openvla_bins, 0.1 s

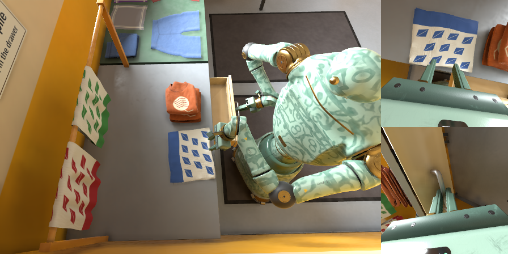R 292 -107 1337, -82 24 52, 57 33 75, 10. L 96 78 1013, -42 39 82, -3 -91 42, 40. Base. Camera 1896, -1 -41 -91

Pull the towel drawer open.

134 128 128 128 128 128 12 128 128 128 128 128 128 94 128 128 128
